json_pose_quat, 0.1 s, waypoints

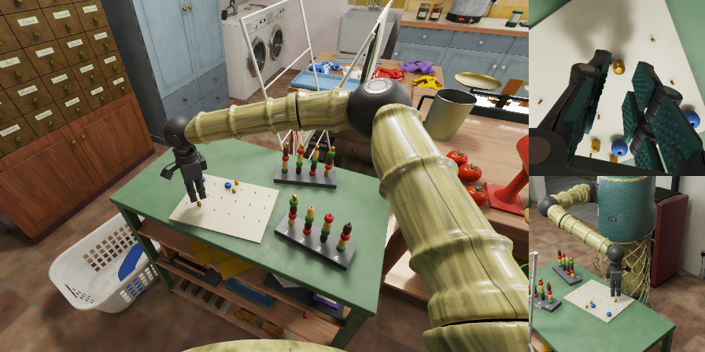R 712 224 75, 0 0 -100, 89 45 0, 23. Base. Head 0 43. Camera 134 0 680, 74 0 -68, 0 -100 0
{"arm": {"position": [0.712, 0.224, 0.075], "rotation": [0.000, -0.525, -0.851, 0.002], "gripper": 0.023}, "base": [0.000, 0.000, 0.000], "head": [0.001, 0.743]}

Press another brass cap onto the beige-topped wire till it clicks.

{"arm": {"position": [0.713, 0.225, 0.063], "rotation": [0.000, -0.525, -0.851, 0.001]}, "base": [0.001, 0.000, 0.001]}
